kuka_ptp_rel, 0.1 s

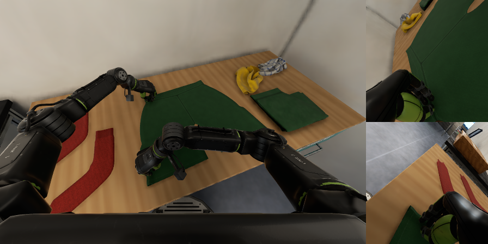R joints 51 11 -82 110 63 -66 -23, 256 123 840, 6 2 -100, -38 93 -1, 2, tips 13 37 123, 23 55 127, 3 55 125, -12 56 122, -28 58 110. L joints 65 30 -70 55 93 -51 -57, 641 182 839, 17 7 -98, -40 92 -1, 3, tips 14 -37 124, 22 -55 126, 4 -55 125, -12 -56 122, -28 -58 109. Torso joints 430. Base. Head 0 54. Camera 96 2 1388, 58 0 -81, 0 -100 0

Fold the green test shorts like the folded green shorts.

R: PTP_REL {A1 -0.08, A2 0.29, A3 -0.01, A4 0.05, A5 0.05, A6 0.12, A7 -0.23}
R: GRIP(16.1)
R: SET_thumb({thumb_x 0.6, thumb_y 1.7, thumb_z -0.7})
R: SET_middle({middle_x 0.0, middle_y -1.2, middle_z -0.7})
L: PTP_REL {A1 0.22, A2 -0.36, A3 -0.02, A4 -0.58, A5 0.13, A6 -0.50, A7 -0.07}
L: GRIP(15.4)
L: SET_index({index_x 0.3, index_y 1.5, index_z -1.0})
L: SET_little({little_x -1.0, little_y -1.5, little_z 0.0})
